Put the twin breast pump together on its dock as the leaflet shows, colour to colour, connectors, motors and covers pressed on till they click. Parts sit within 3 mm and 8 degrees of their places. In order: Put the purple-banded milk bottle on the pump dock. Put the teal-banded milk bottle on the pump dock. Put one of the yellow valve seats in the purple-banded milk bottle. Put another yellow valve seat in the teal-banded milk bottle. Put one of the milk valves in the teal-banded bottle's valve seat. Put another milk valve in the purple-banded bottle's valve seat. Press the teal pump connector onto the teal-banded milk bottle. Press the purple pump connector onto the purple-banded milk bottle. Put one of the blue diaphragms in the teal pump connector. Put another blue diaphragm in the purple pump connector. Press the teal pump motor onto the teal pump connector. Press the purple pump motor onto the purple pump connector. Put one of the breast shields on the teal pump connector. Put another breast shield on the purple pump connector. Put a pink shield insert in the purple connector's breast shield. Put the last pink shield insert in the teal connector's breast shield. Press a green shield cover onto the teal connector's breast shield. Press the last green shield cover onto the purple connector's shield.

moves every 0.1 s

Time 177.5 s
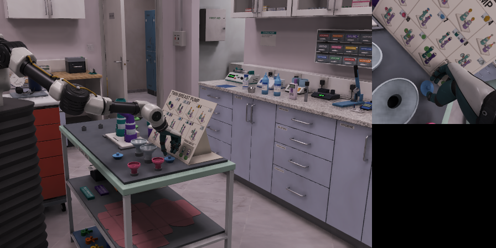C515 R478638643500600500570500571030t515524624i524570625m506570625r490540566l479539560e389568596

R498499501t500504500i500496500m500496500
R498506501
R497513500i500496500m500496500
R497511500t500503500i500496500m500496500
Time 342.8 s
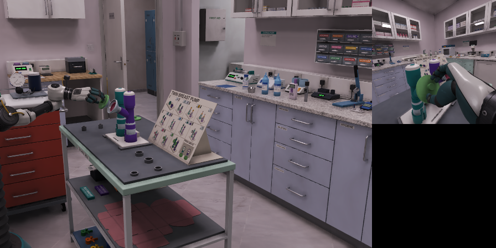C515 R384594723571556543570452448038t515520624i524573625m506573625r490539565l479539559e294601649

R491488495r500501501
R486479492
R484471491500501500500
R485468491
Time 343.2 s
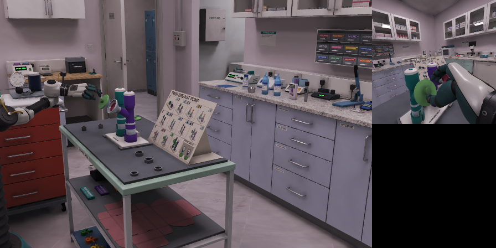C515 R380587720571555543570452447040t514519624i524574625m507574625r490540566l479539560e295600645

R486470492
R487474494
R488479495
R490484497500499500500
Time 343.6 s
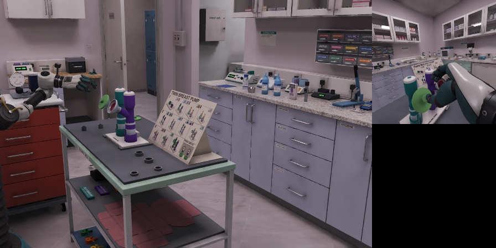C515 R375577717571556543570452447040t514519624i524574625m507574625r490540566l479539560e297597642

hold
hold
hold
B501500502
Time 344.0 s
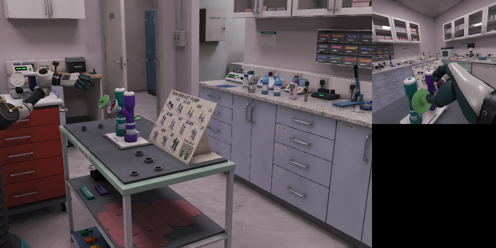C515 R374575716571556544570452447040t514519624i524574625m507574625r490540566l479539560e298597641

B506497509
B515494520
B525490532
B533487543
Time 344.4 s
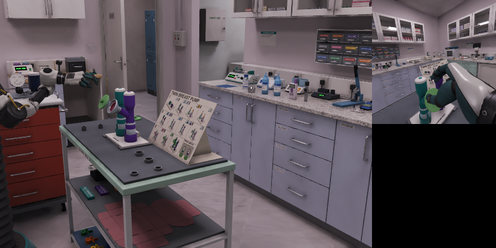C515 R377575731568555548573452452040t514519624i524574625m507574625r490540566l479539560e305597650

B541484553
B546483560
B549482565
B552481569
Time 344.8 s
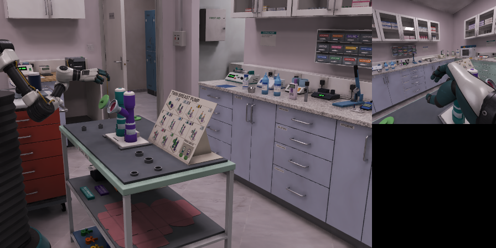C515 R382575773558556559581452466040t514519624i524574625m507574625r490540566l479539560e323597678

B552481568
B551482566
B546483561
B541485554
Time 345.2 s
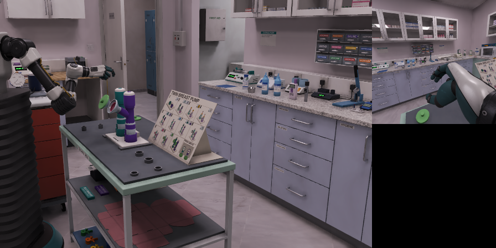C515 R378576818546556569586452482040t514519624i524574625m507574625r490540566l479539560e339597714

B535487546
B526490535
B517493524
B508496511
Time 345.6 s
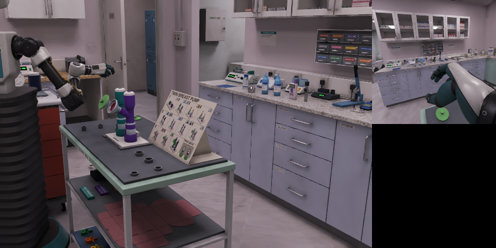C515 R373576840540556573587452489040t514519624i524574625m507574625r490540566l479539560e344597735

hold
hold
hold
hold
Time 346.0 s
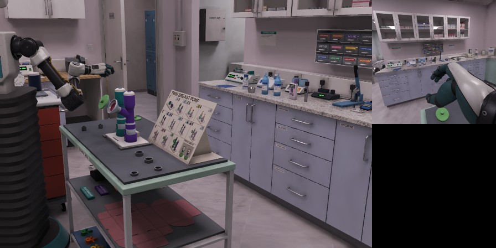C515 R373575838540555573587452489040t514519624i524574625m507574625r490540566l479539560e345597736

hold
hold
hold
hold
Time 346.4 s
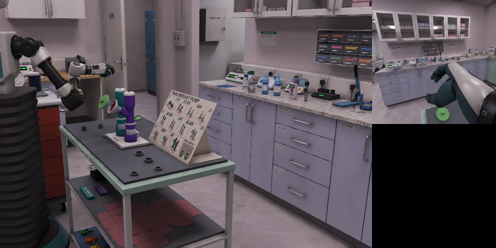C515 R373575839540556573587452490040t514519624i524574625m507574625r490540566l479539560e345597736

hold
R504506504496500500500
R510514509492500501500
R516522513488500501500
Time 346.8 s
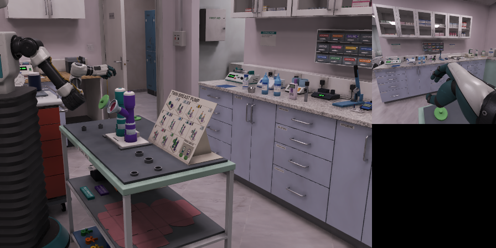C515 R376580841539561569587452493040t514519624i524574625m507574625r490540566l479539560e345596737

R520526514486500502500
R524531514483500503500
R527534513481500503500
R528537511481500504500
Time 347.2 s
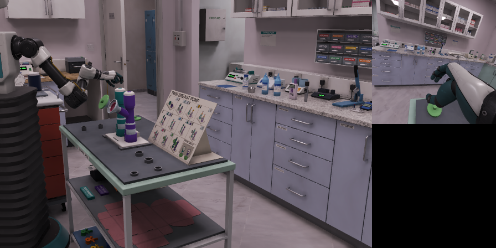C515 R386594846536577552589455504040t514519624i524574625m507574625r490540566l479539560e347595742

R529538509481499505500
R529537506481499507500
R529537503481499507500
R528537500482499508500
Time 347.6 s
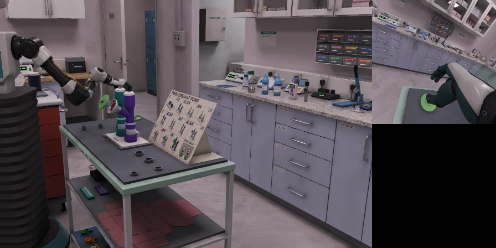C515 R398610847527591530593467516040t514519624i524574625m507574625r490540566l479539560e348592749

R527538498483498510500
R525535495485498511500
R522533493487498510500
R518529492489498509500
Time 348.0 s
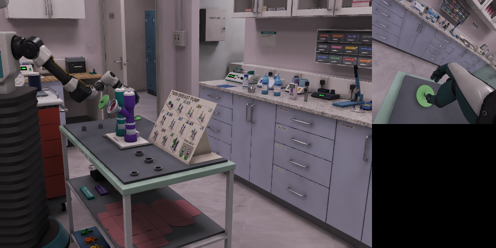C515 R408626844513599511596485524040t514519624i524574625m507574625r490540566l479539560e349589756

R514527491490498509500
R510523492493498508500
R507521493495499507500
R504517495496499504500
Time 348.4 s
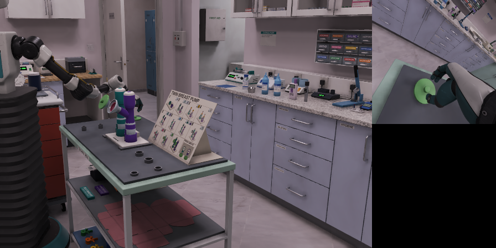C515 R412636841501600501596498527040t514519624i524574625m507574625r490540566l479539560e350587761

R501513497498500502500
R500507498499500501500
hold
R499497499
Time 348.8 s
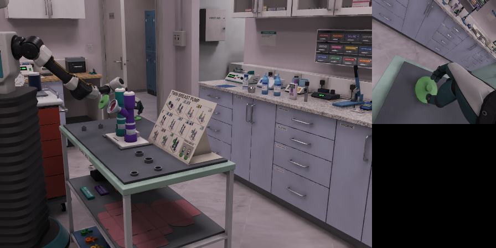C515 R412639841500600500596500527040t514519624i524574625m507574625r490540566l479539560e349587763

hold
hold
R499508499t501505500i500496500m500495500
R500517499
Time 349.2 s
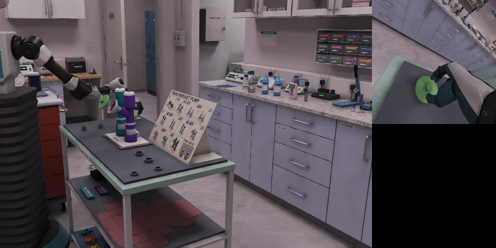C515 R412641841500600500596500527036t515521624i524572625m507572625r490540566l479539560e349587763

R499515499t500505500
R499506499t500504500i500496500m500495500
Rt500504500m500495500
R499499499t500504500i500497500m500495500
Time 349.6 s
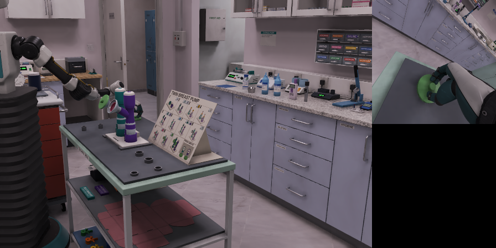C515 R413645841500600500596500527025t515526624i524568625m507566625r490540566l479539560e347588764

Rt500504500i500497500m500495500
Rt500504500i500497500m500495500
Rt500505500i500497500m500495500
Ri500497501m500495500
